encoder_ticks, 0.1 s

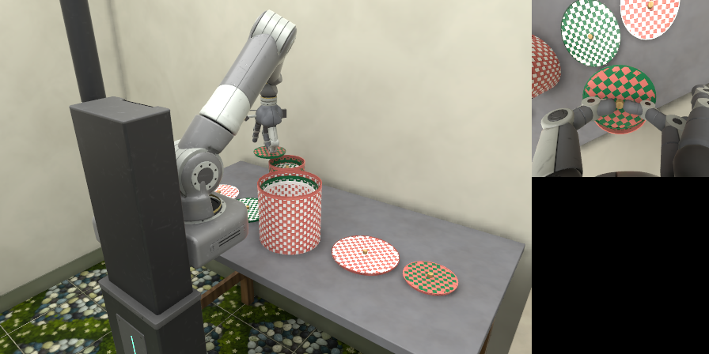R joints 11 42 47 91 -54 73 -29, 609 222 194, 0 1 -100, 58 81 0, 10, tips 0 -19 158, 30 118 163, 0 14 160, -30 118 163. Torso joints 773. Base. Camera -487 -698 718, 69 60 -41, 64 -77 -3
2169,2529,2584,3084,1437,2875,1714,10,0,-19,158,30,118,163,0,14,160,-30,118,163,773,0,0,2048

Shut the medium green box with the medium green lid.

2178,2568,2579,3020,1406,2908,1668,7,0,-18,157,30,118,162,0,13,160,-30,118,163,774,0,0,2048
